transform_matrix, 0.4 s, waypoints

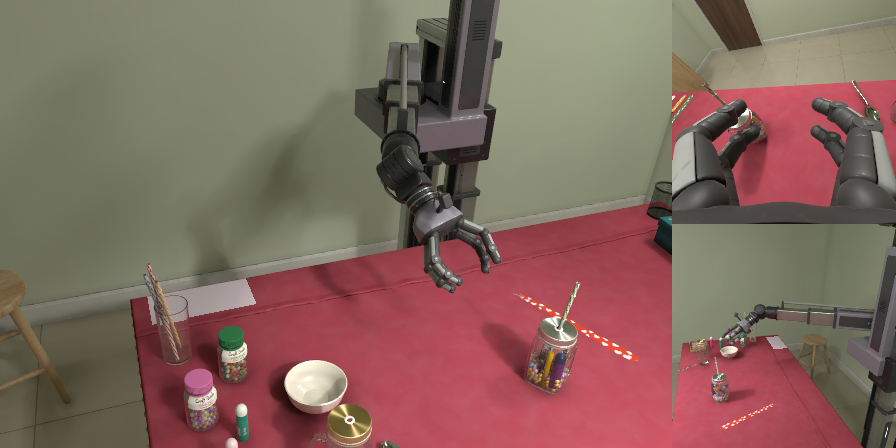R 327 882 1009, -24 81 -53, 97 15 -21, 72, tips 19 -49 147, 18 39 147, -18 41 147, -18 -39 147. Camera 901 1666 1648, -31 -81 -50, -94 35 3
matrix: 0.091 0.965 -0.245 0.327 0.564 0.153 0.812 0.882 0.821 -0.212 -0.530 1.009; gripper: 0.072; thumb: 0.019 -0.049 0.147; index: 0.018 0.039 0.147; middle: -0.018 0.041 0.147; ring: -0.018 -0.039 0.147

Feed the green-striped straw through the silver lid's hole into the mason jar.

matrix: 0.222 0.972 -0.079 0.416 0.726 -0.110 0.679 0.868 0.651 -0.208 -0.730 0.960; gripper: 0.041; thumb: 0.019 -0.033 0.147; index: 0.018 0.020 0.147; middle: -0.018 0.022 0.147; ring: -0.018 -0.020 0.147
